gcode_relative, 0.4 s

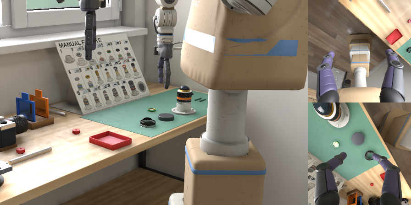R 121 -563 145, 0 0 -100, -17 98 0, 66, tips 0 -41 146, 0 41 147. L 347 -13 351, 0 0 -100, 0 -100 0, 126, tips 0 75 146, 0 -74 147. Base. Camera 260 1179 546, -6 -96 -26, -100 5 3

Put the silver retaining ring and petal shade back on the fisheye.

T1 G91 G1 X42.0 Y51.9 Z-15.9 A-0.1 B0.0 C15.9 S65.8
